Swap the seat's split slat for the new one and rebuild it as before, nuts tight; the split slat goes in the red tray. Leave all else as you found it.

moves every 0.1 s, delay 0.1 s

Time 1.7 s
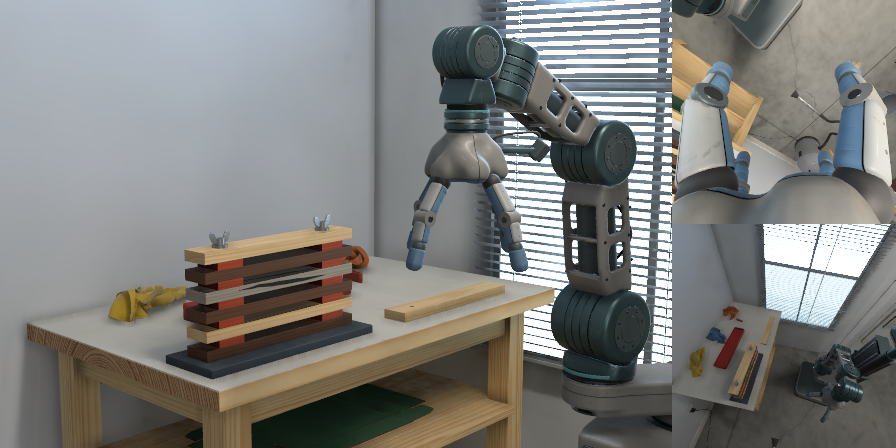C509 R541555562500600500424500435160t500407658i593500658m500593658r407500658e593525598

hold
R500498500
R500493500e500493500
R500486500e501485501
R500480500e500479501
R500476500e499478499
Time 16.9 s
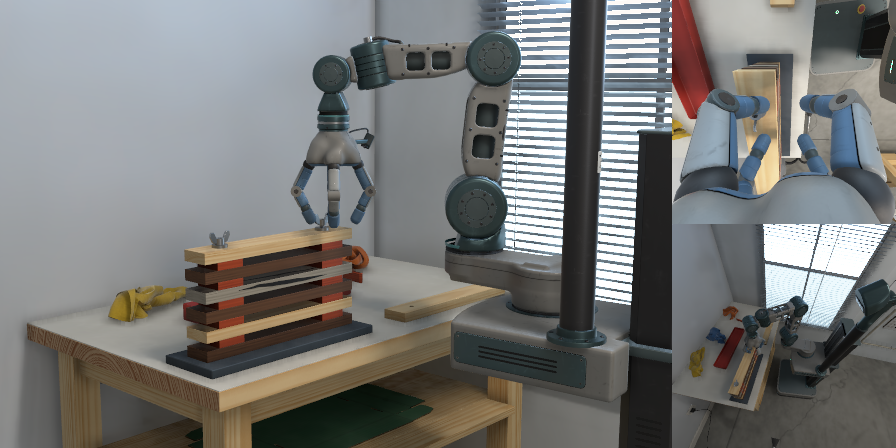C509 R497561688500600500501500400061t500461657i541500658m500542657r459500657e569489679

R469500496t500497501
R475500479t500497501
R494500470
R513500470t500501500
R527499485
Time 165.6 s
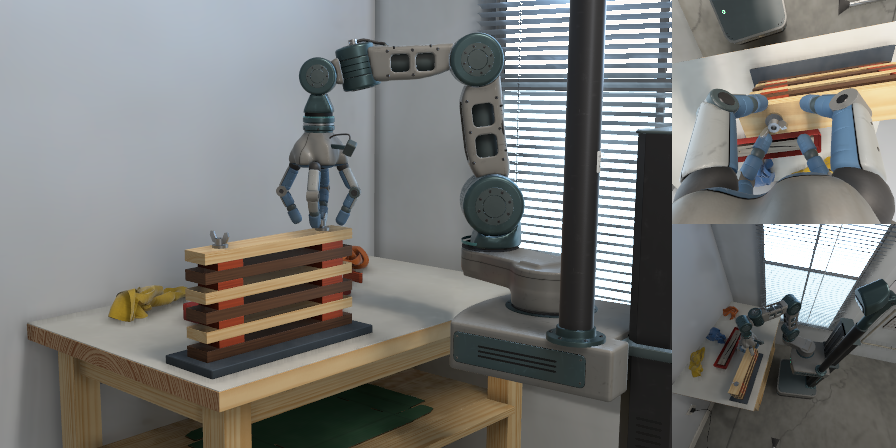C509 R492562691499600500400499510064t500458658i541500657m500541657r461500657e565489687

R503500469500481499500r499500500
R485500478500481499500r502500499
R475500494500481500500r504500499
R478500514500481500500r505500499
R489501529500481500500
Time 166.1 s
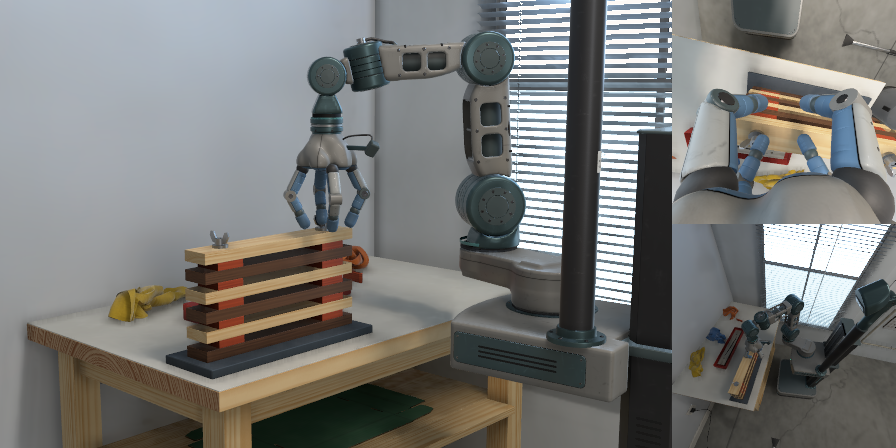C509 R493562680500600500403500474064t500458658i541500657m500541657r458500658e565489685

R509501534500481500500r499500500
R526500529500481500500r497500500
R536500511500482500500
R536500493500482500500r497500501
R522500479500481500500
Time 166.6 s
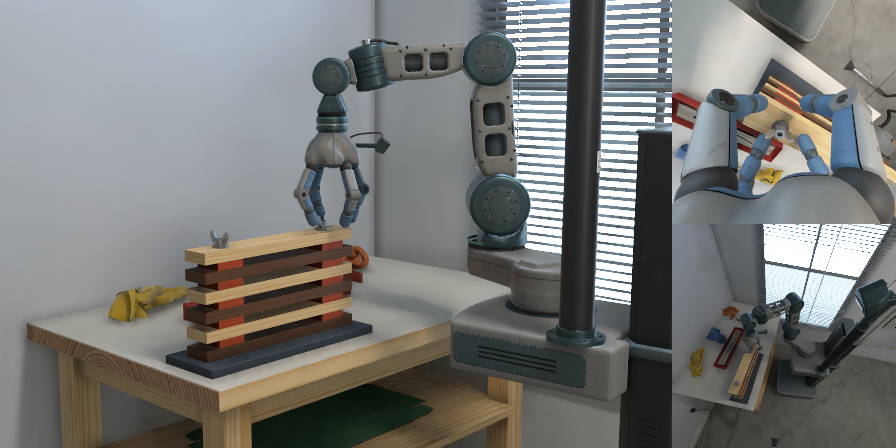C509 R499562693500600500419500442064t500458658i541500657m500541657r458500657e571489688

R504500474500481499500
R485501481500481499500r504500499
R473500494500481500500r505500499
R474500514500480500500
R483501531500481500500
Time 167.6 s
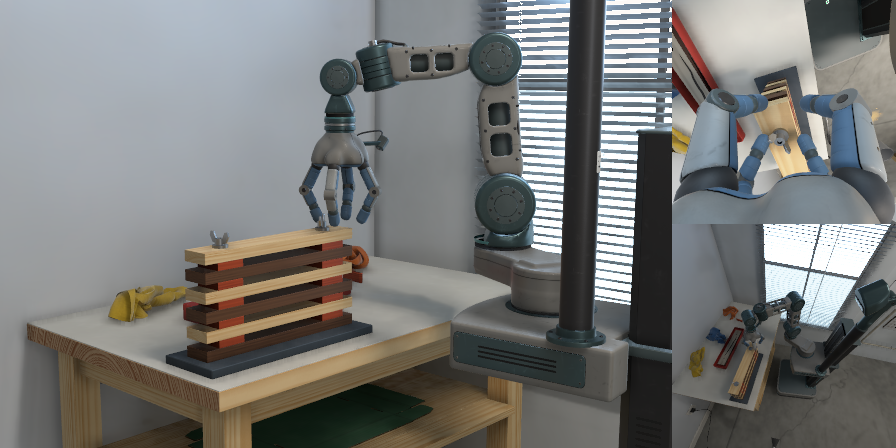C509 R502563699500600500477500403064t500458658i541500657m500541657r456500658e574489690

R503500475500481500500r504500499
R484500480500481499500r505500499
R471501492500480499500r504500499
R470501512500480500500
R478501526500482500500r497500501
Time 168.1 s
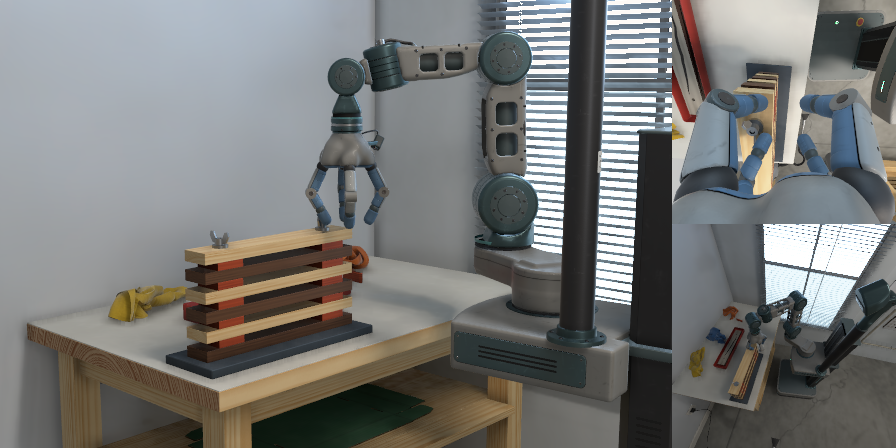C509 R502562691500600500513500401064t500458658i541500657m500541657r462500657e573489689

R482503516500490501500r496500501
R482505499500497501500r496500501
R487504492
Rr499500500
hold
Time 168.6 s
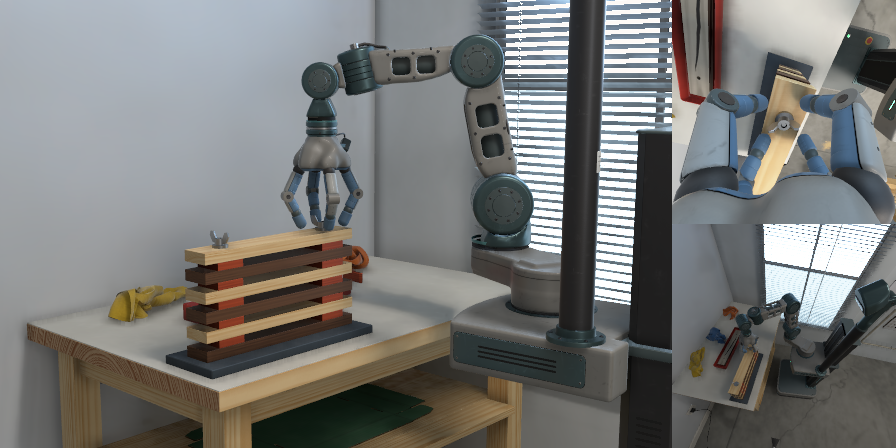C509 R492564695500600500530500405064t500458658i541500657m500541657r459500658e563490690

hold
Rt500507500i495500501m500495501r506500500
Rt500513499i489500500m500489500r512500500
Rt500513499i488500500m500489500r512500500
Rt500513500i487500500m500488500r512500500
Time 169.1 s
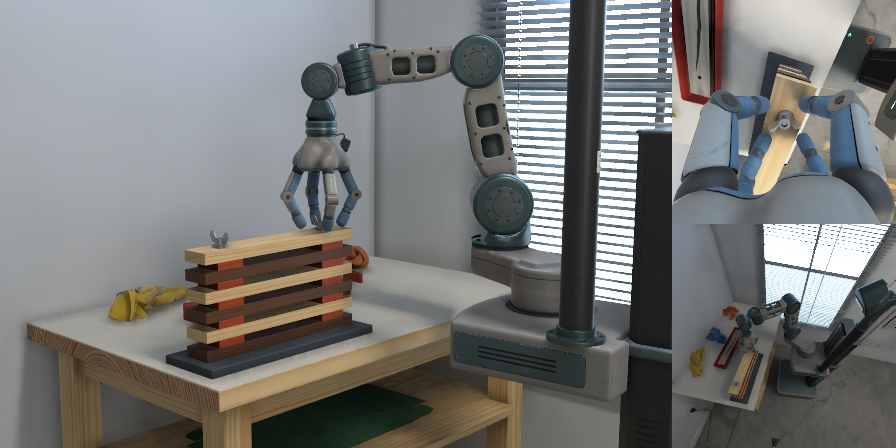C509 R492564695500600500530500405054t500465658i537500658m500537657r463500658e563490690

Rt500511500i488500500m500489500r512500500
Rt500511500i488500500m500489500r512500500
Rt500508500i487500500m500488500r512500500
Ri494500500m500490500r506500500
Rt500504500i495500500m500495500r506500500
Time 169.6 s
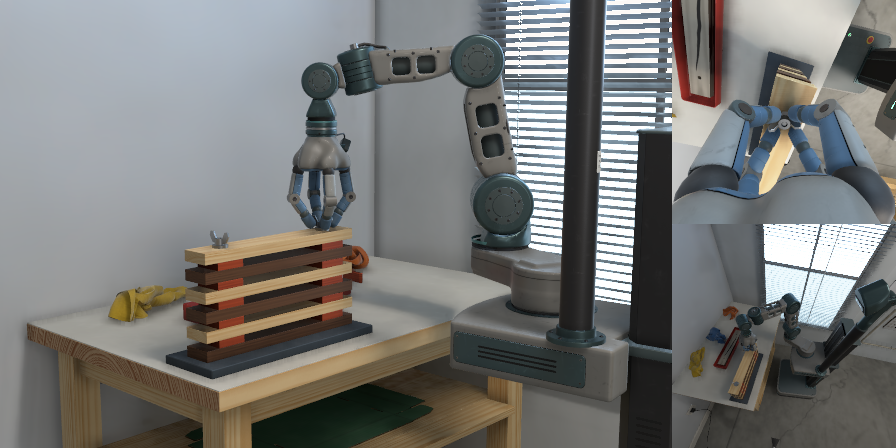C509 R492564695500600500530500404019t500482657i519500658m500521657r481500658e563490690

Rt500502499i496500498m500498499r503500498
Rt500505497i490500495m500493496r509500495
Rt500507496i488500494m500490494r511500494
R500499500500503500500
R500499500500521500500t500506497e500501502
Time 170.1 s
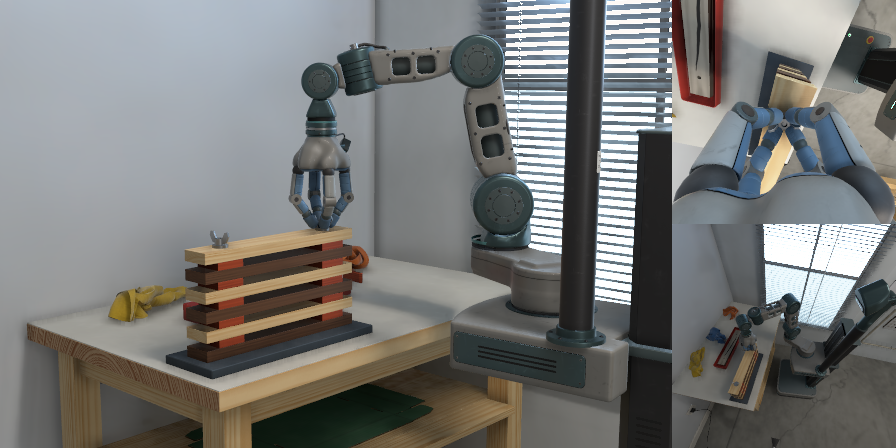C509 R492564695500600500529500404012t500485657i516500658m500516657r484500657e563490690

R500499500500540500500
R500499500500548500500i488500494r511500494
R500499500500550500500t500507496i487500493m500489494r513500493
R500499500500550500500t500508496i485500492m500487494r514500493
R500499500500550500500t500509495m500487493r515500492
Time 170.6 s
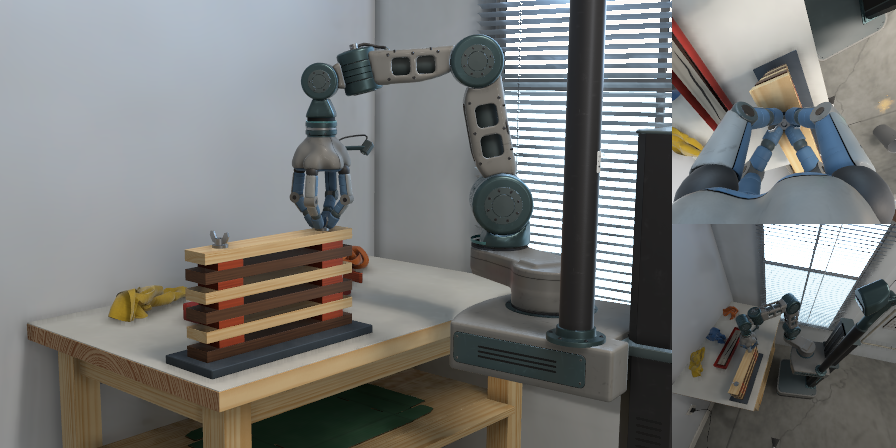C509 R492564695500600500455500411012t500485657i516500657m500516657r484500657e563490690

R500499500500550500500t500509496
R500499500500551500500
R500499500500551500500
R500499501500550500500e500500500
R500499501500550500500
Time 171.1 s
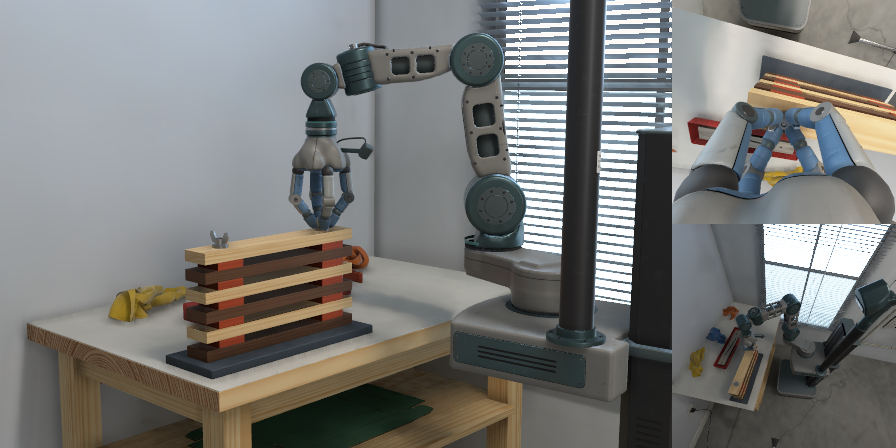C509 R492564695500600500401500484012t500485657i515500657m500516657r484500657e563490688

R500499501500550500500
R499499500500550500500
R500499500500550500500
R500499501500551501500
R500499501501551500500
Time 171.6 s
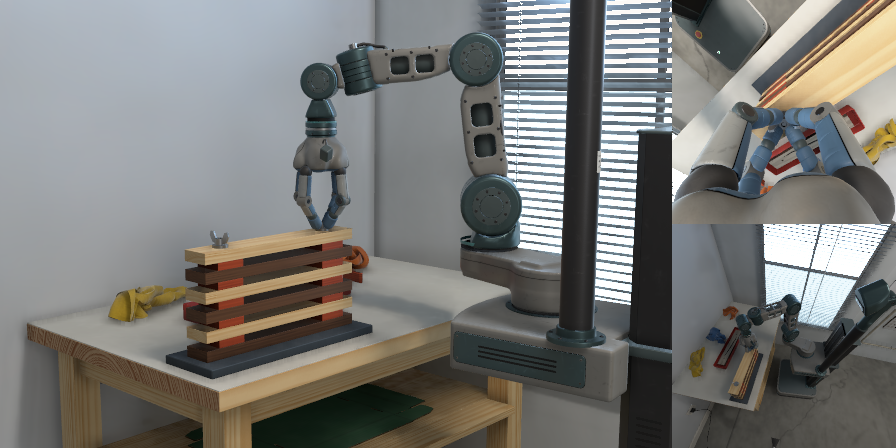C509 R492564695500600500428500570012t500485657i515500657m500516657r484500657e563490687

R500499501500550500500t500508496i486500493m500489495r513500494
R500499501500550500500i485500492m500488494r514500493e500500499
R500498501500551500500i486500493m500489495r513500494
R500499501500547500500t500509495i485500491m500488493r515500492
R500499501500530500500
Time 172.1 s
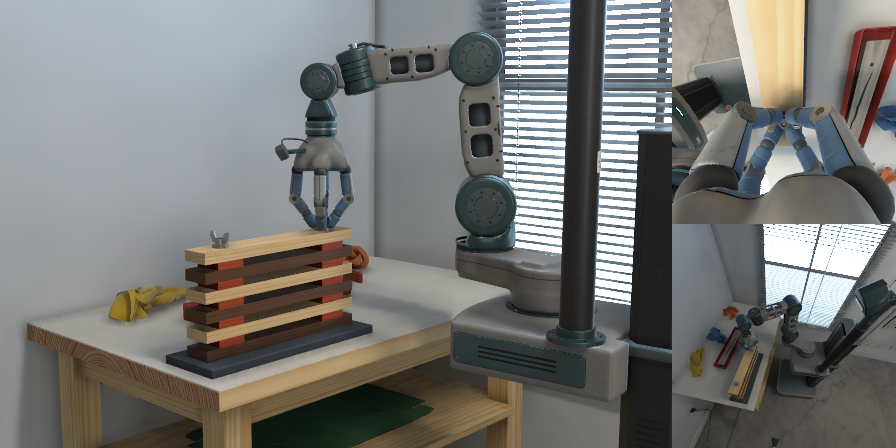C509 R492564695500600500513500599012t500485657i515500657m500516657r484500657e562489685

Ri485500492
hold
hold
R500498501501512500500
R500498501501522500500
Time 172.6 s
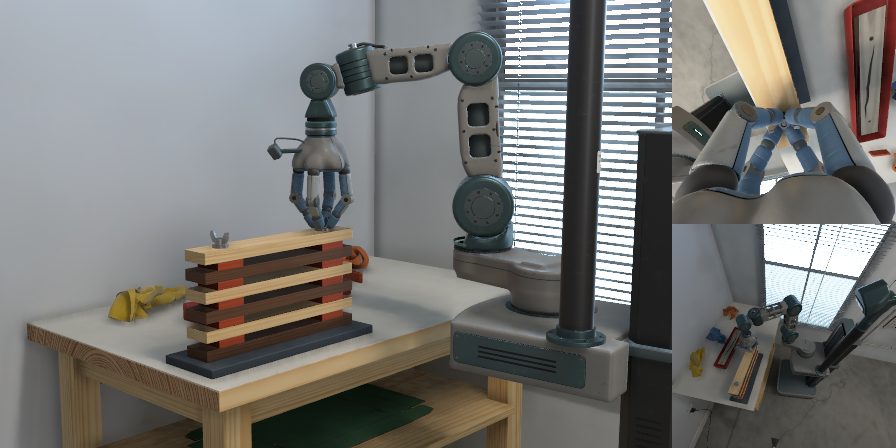C509 R492565695500600500532500595011t500485657i515500657m500515656r484500657e562489684

R500499501500517501500
hold
hold
hold
R500498501500512500500
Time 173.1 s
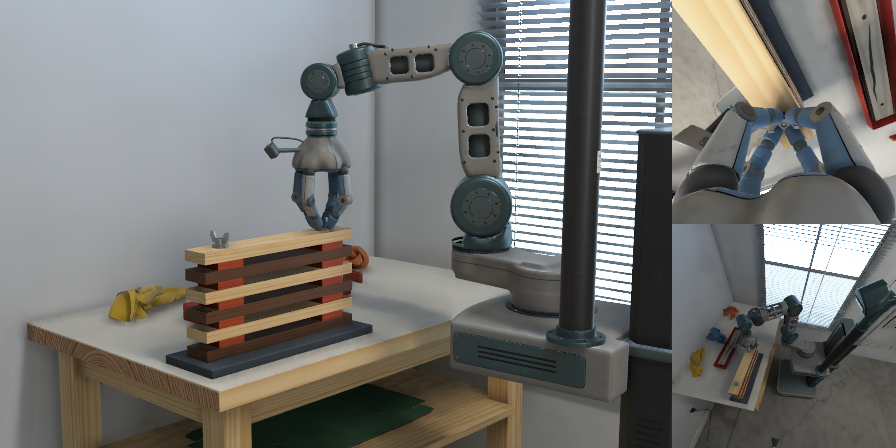C509 R492565695500600500549500587011t500485657i515500657m500515656r484500657e562489683

R500498501500522500500
R500499501500517500500
hold
hold
R500498500t500506497i488499494m500491496r512499494
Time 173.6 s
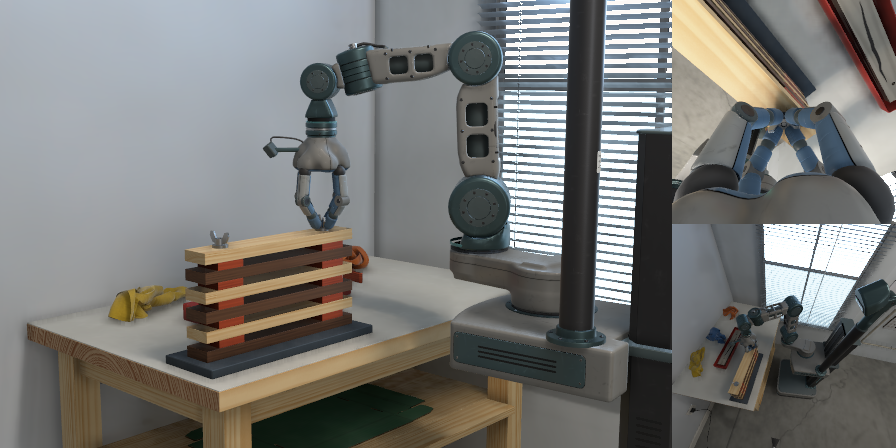C509 R492565695500600500566500575011t500485657i515500657m500515656r484500657e562489683

R500497500t500502499i496500498m500497499r504500498
Rt500499500i501500500m500501500r499500500
Rt500497500i503500500m500503500r497500500
Rt500495500i505500500m500505500r495500500
R500497500t500484500i518500499m500518500r483500499
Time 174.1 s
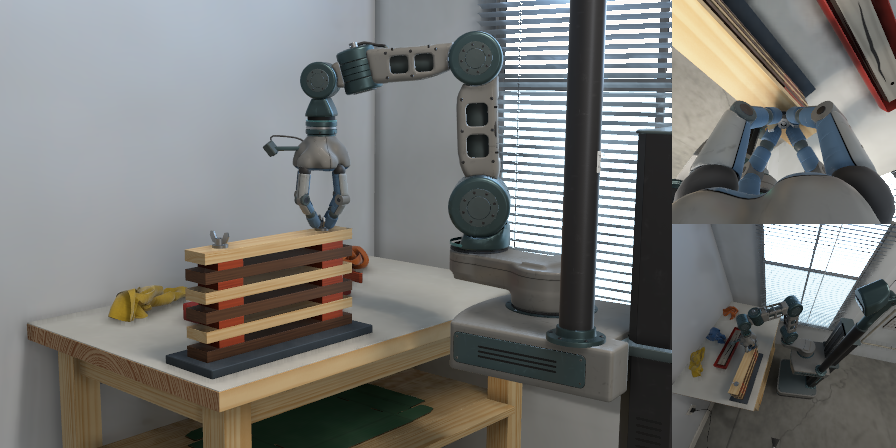C509 R492564695500600500566500575016t500483657i518500658m500518657r481500658e562489682

R500489500t500472500i530500498m500528500r470500498
R502479500t500477500i530500499m500527500r470500498
R507473497t500482500i518500500m500518500r482500500
R513473494
R525478488r499500501
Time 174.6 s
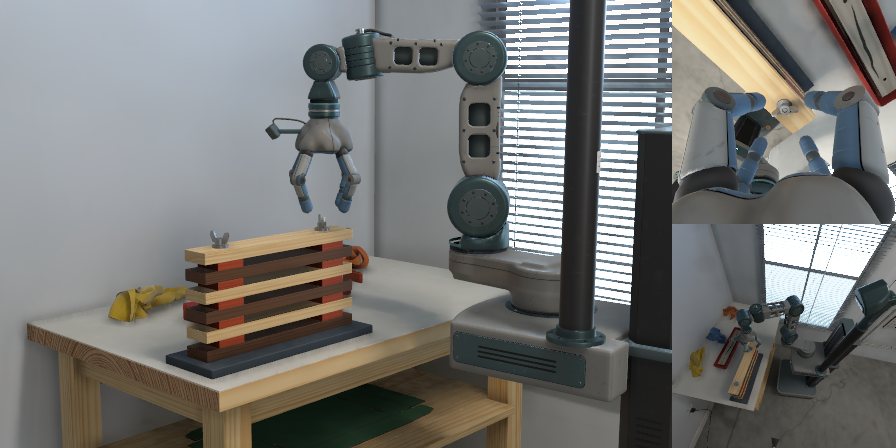C509 R494554695499600500567500575075t500453657i549500657m500547657r450500657e564489682

R535485483e535502498
R539488482
R538489484e535508494
R531491485e528510491
R524494488e520508496
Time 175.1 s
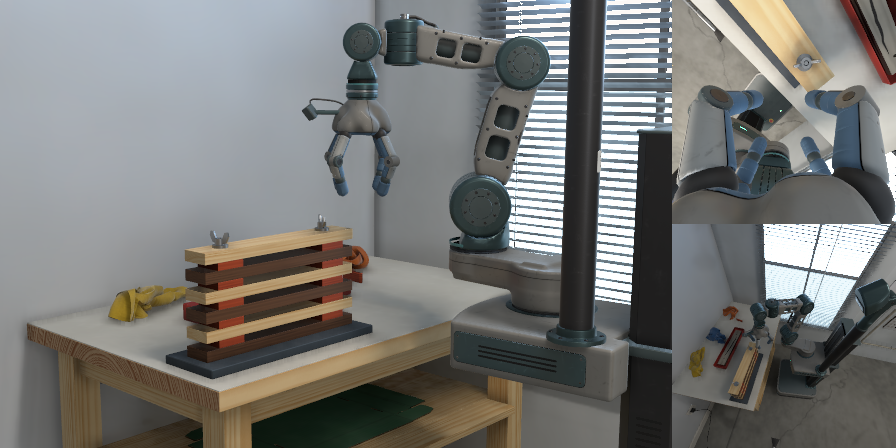C509 R512546687499600500567501575080t500451657i550500657m500549657r450500657e582491680

R514497494e510504500
Re502501501
hold
hold
hold
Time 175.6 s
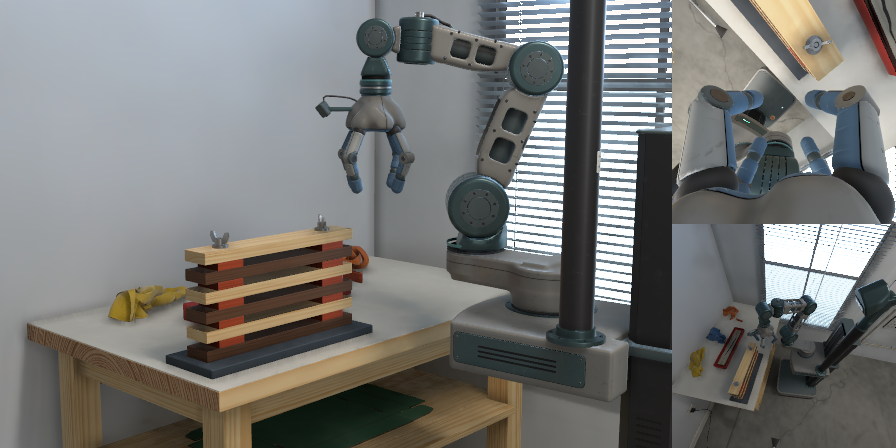C509 R517545684500600500567500575080t500451657i550500657m500549657r450500657e588494679

hold
hold
hold
hold
hold
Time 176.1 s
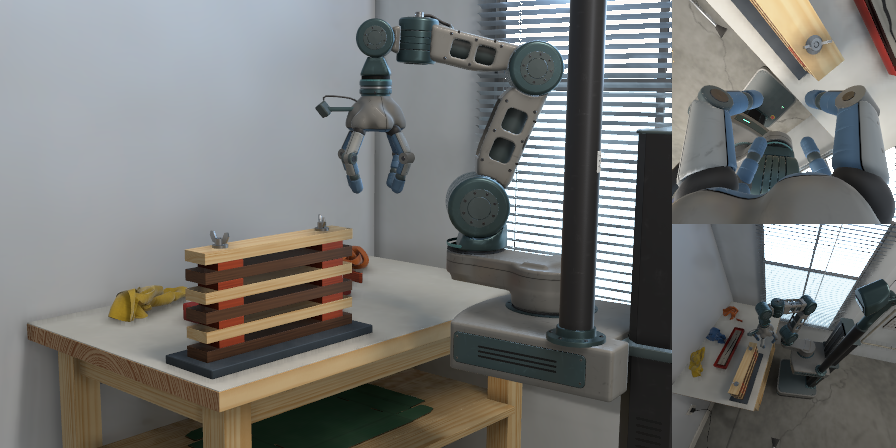C509 R517545684500600500567500575080t500451657i550500657m500549657r450500657e588494679

hold
hold
hold
hold
hold
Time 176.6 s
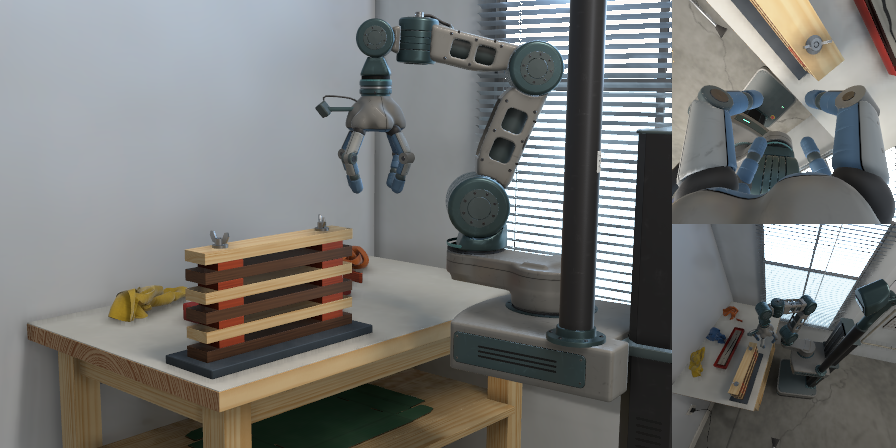C509 R517545684500600500567500575080t500451657i550500657m500549657r450500657e588494679

done
